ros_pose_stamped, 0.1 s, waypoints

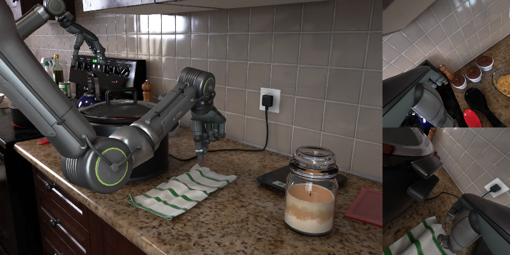R 703 -175 73, 1 -4 -100, 85 53 -1, 22, tips 18 28 148, 18 83 149, 8 52 88, -12 48 79, -25 47 71. L 689 496 307, 0 0 -100, -100 0 0, 114, tips 18 13 147, 25 -124 148, 5 -124 149, -15 -125 145, -33 -123 122. Camera 37 -846 403, 66 71 -26, 73 -68 0
right_pose: {position: {x: 0.7028, y: -0.1755, z: 0.0729}, orientation: {x: 0.487, y: 0.873, z: -0.016, w: 0.017}}
right_gripper: {position: 0.0223}
right_thumb: {thumb_x: 0.0178, thumb_y: 0.0276, thumb_z: 0.1479}
right_index: {index_x: 0.0177, index_y: 0.0835, index_z: 0.1487}
right_middle: {middle_x: 0.0079, middle_y: 0.0519, middle_z: 0.0882}
right_ring: {ring_x: -0.0116, ring_y: 0.0477, ring_z: 0.0789}
right_little: {little_x: -0.0251, little_y: 0.0467, little_z: 0.0712}
left_pose: {position: {x: 0.6886, y: 0.4964, z: 0.3067}, orientation: {x: 0.707, y: -0.707, z: 0.000, w: 0.001}}
left_gripper: {position: 0.1142}
left_thumb: {thumb_x: 0.0179, thumb_y: 0.0126, thumb_z: 0.1470}
left_index: {index_x: 0.0251, index_y: -0.1241, index_z: 0.1484}
left_middle: {middle_x: 0.0048, middle_y: -0.1245, middle_z: 0.1491}
left_ring: {ring_x: -0.0149, ring_y: -0.1253, ring_z: 0.1447}
left_little: {little_x: -0.0334, little_y: -0.1230, little_z: 0.1224}

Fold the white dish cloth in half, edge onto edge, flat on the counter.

right_pose: {position: {x: 0.7312, y: -0.1707, z: 0.0613}, orientation: {x: 0.556, y: 0.831, z: 0.009, w: 0.009}}
right_gripper: {position: 0.0232}
right_thumb: {thumb_x: 0.0177, thumb_y: 0.0262, thumb_z: 0.1476}
right_index: {index_x: 0.0175, index_y: 0.0836, index_z: 0.1487}
right_middle: {middle_x: 0.0078, middle_y: 0.0521, middle_z: 0.0877}
right_ring: {ring_x: -0.0116, ring_y: 0.0481, ring_z: 0.0786}
right_little: {little_x: -0.0248, little_y: 0.0468, little_z: 0.0707}
left_pose: {position: {x: 0.6889, y: 0.4965, z: 0.3064}, orientation: {x: 0.707, y: -0.707, z: 0.000, w: 0.001}}
